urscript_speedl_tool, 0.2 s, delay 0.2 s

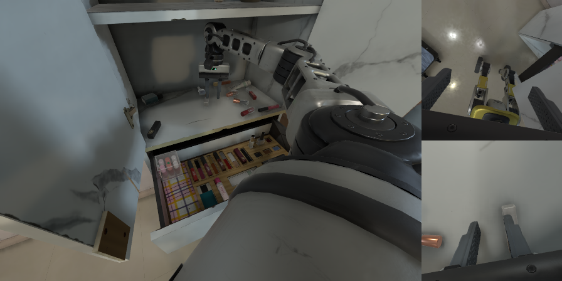R 9 302 569, -3 99 -12, -100 -3 1, 34. L -371 45 13, 1 100 1, 57 -2 82, 110. Base. Head -50 45. Camera 1315, 0 71 71, 100 0 0

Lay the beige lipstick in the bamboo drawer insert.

speedl(in_tool([-0.019, 0.025, 0.002, 0.00, 0.06, 0.04]), a=5) # right
rq_move(176) # right
speedl(in_tool([0.000, 0.000, 0.000, 0.00, 0.00, 0.00]), a=5) # left
rq_move(0) # left
set_base([0.000, 0.000, 0.00])
set_head([0.00, 0.00])
